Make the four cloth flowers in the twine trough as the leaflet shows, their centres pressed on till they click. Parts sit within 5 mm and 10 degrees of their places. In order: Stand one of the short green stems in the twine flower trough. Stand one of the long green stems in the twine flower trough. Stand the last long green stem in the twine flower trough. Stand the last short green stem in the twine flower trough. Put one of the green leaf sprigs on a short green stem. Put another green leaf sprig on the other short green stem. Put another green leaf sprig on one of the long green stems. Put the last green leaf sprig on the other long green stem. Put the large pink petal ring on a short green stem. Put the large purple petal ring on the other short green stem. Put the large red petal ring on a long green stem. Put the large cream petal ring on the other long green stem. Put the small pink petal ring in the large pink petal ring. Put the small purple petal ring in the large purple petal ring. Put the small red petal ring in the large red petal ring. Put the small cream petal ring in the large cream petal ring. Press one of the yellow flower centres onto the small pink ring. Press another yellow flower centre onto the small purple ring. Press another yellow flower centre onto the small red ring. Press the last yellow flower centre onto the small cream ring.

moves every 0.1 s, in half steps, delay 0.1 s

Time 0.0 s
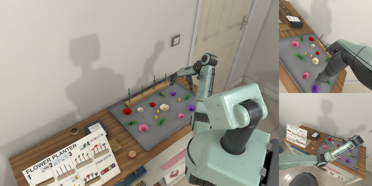C542 R564733519500600500414500552115t519487648i527625649m505626650r484626645e577727440

hold
B499500497
B498500490
B496500480
B494500471
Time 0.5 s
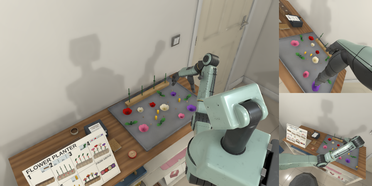C542 R568733519500600500415500553115t519487648i527625649m505626650r484626645e579727440

R504498500 B491500462
B490500454
R503500497 B489501447
R502500499 B487501442
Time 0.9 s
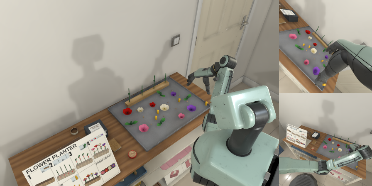C542 R598733515500600500424500565115t519487648i527625649m505626650r484626645e598727435

B486501440
B486501438
B486501436
B486501437
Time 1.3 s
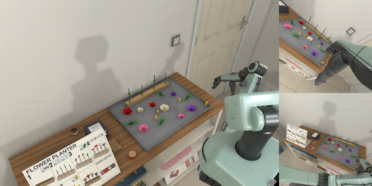C542 R632733505500600500436500577115t519487648i527625649m505626650r484626645e615726428

B486501439
B487501443
B489501449
B490501456
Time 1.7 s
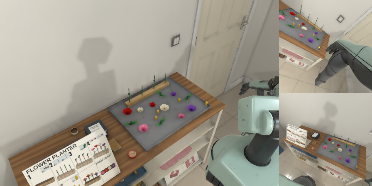C542 R666733488500600500451500587115t519487648i527625649m505626650r484626645e635726415

B492500464
R496500501 B494500472
B496500481
B498500490
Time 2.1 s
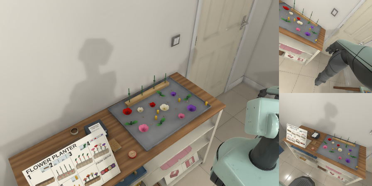C542 R683733476500600500460500592115t519487648i527625649m505626650r484626645e646727405

R496500503 B504500498
B514500500
B526500500
B537500500
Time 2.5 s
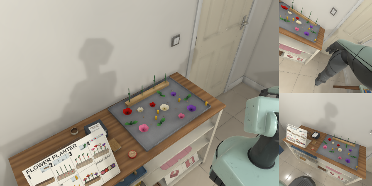C542 R682733478500600500461500592115t519487648i527625649m505626650r484626645e647727406

B545500500
B551500499
B554500499
B554500500
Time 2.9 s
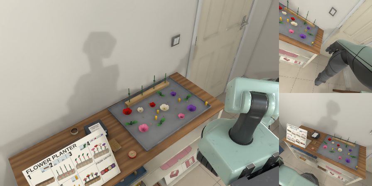C542 R673733500500600500461500592115t519487648i527625649m505626650r484626645e637727429

B551500500
B545500500
B536500500
B525500500
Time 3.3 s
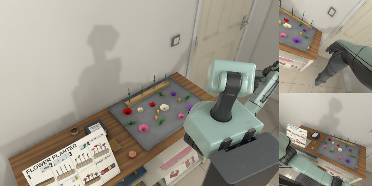C542 R665734518500600500461500592115t519487648i527625649m505626650r484626645e631727444

B513500500
B504500505
B499500517
B499500531
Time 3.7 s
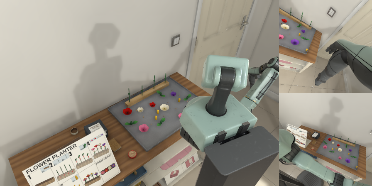C542 R663733522500600500460500592115t519487648i527625649m505626650r484626645e628727451

R494500503 B500500543
R493500505 B500500550
B500500552
B500500547
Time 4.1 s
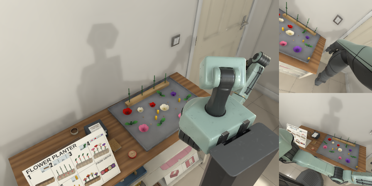C542 R641734534500600500448500586115t519487648i527625649m505626650r484626645e618727457

B500500537
B500500523
R502500500
R504500498
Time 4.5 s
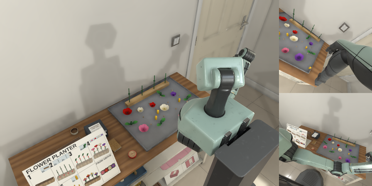C542 R625733541500600500440500580115t519487648i527625649m505626650r484626645e608727463

R504500498
hold
hold
hold
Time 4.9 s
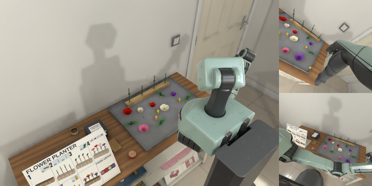C542 R626733540500600500440500580115t519487648i527625649m505626650r484626645e608727463

Ri499500500m500497500
Ri497500500m500477497r500485501
Ri495500500m501444479r500454492
Ri494500499m502436451r502429461
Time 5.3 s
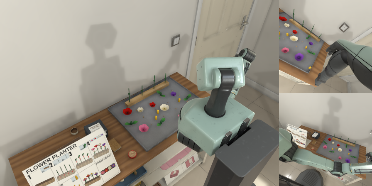C542 R626733540500600500440500580104t519487648i524625649m505596644r484605645e608727463

Rm502457447r503442442
Rm502484465r503473450
Rm501497487
Rm500499496r500499492
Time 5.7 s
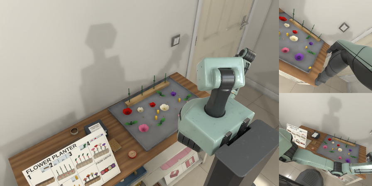C542 R626733540500600500440500580080t520487647i520620650m508553592r487548587e608727463

Rt500501500i499501500m500500498r500501495
R492502502t500504501i499497500
R480504503t500507501i500494500
R456508509500502500500t500509501i500491500
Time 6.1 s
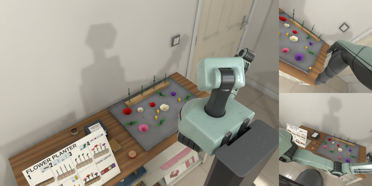C542 R625734541500600500440500580077t520490648i519618650m508553590r487548580e608727463

R430514514500504500500t500510501i500491500
R403520519500506500500t500510500i500490500
R385524523500508500500t500511500i500490500
R377526525500510500500t500510500i500490500
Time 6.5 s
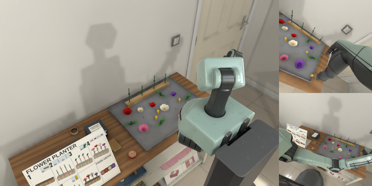C542 R604738545500600500444500583054t520504649i520603650m508553590r487548580e595736465

R375526525500512500500t500510500i500490500
R375526525500512500500t500510500i500489500
R373526525500514500500t500509500i500489500
R373526525500514502500t500509500i500489500
